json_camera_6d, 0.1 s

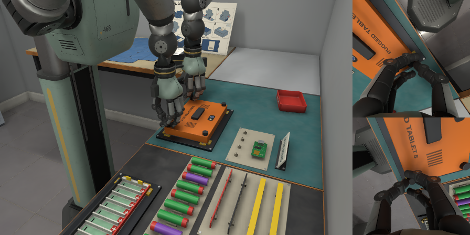R -25 9 810, 4 87 49, 80 27 -54, 13, tips 0 -13 145, 23 -5 142, 0 17 148, -23 -5 142. L 58 -82 965, 2 87 49, -40 -44 80, 13, tips 0 14 144, 23 8 141, 0 -17 147, -23 5 141. Base. Camera 467, -1 -86 -50
{"right": {"position": [-0.025, 0.009, 0.810], "rotation": [0.600, -0.414, 0.685, 0.799, 0.265, -0.539], "gripper": 0.013, "thumb": [0.000, -0.013, 0.145], "index": [0.023, -0.005, 0.142], "middle": [0.000, 0.017, 0.148], "ring": [-0.023, -0.005, 0.142]}, "left": {"position": [0.058, -0.082, 0.965], "rotation": [-0.916, 0.212, -0.340, -0.400, -0.439, 0.804], "gripper": 0.013, "thumb": [0.000, 0.014, 0.144], "index": [0.023, 0.008, 0.141], "middle": [0.000, -0.017, 0.147], "ring": [-0.023, 0.005, 0.141]}, "base": [0.000, 0.000, 0.000]}

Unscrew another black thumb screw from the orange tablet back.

{"right": {"position": [-0.024, 0.011, 0.810], "rotation": [0.600, -0.413, 0.685, 0.799, 0.266, -0.539], "gripper": 0.013, "thumb": [0.000, -0.013, 0.144], "index": [0.023, -0.003, 0.142], "middle": [0.000, 0.018, 0.148], "ring": [-0.023, -0.003, 0.142]}, "left": {"position": [0.059, -0.081, 0.964], "rotation": [-0.916, 0.212, -0.341, -0.400, -0.438, 0.805], "gripper": 0.013, "thumb": [0.000, 0.013, 0.143], "index": [0.023, 0.006, 0.141], "middle": [0.000, -0.019, 0.147], "ring": [-0.023, 0.003, 0.141]}, "base": [0.000, 0.000, 0.000]}
